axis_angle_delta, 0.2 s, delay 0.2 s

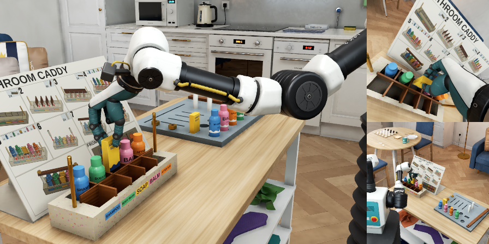R 707 -200 132, -1 1 -100, 81 -59 -2, 13, tips 15 31 125, 24 59 126, 6 60 125, -10 43 56, -22 41 51. Base. Camera 642 578 429, -12 -94 -32, -99 13 -1

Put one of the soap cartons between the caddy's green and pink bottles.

position: 0.0 0.0 -4.3; rotation: 0.40 0.04 -0.92 0.1; gripper: 0.0; thumb: 0.2 1.4 -0.4; index: -0.2 -0.7 -0.2; middle: 0.0 -0.6 -0.3; ring: 0.0 0.0 0.0; little: 0.0 0.0 0.0
base: 0.0 0.0 0.0
